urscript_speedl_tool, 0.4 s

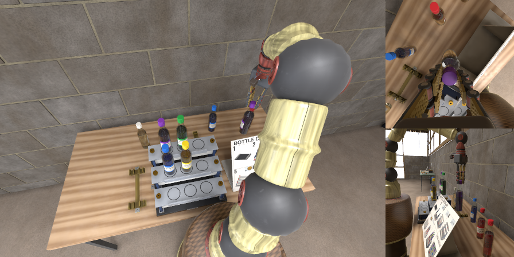R 292 576 628, 1 100 1, 75 0 -66, 27. Base. Camera 1716, 0 77 63, 100 0 0

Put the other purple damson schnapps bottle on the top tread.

speedl(in_tool([-0.143, -0.083, -0.075, 0.00, 0.00, -1.42]), a=5)
rq_move(224)
set_base([0.000, 0.000, 0.000])
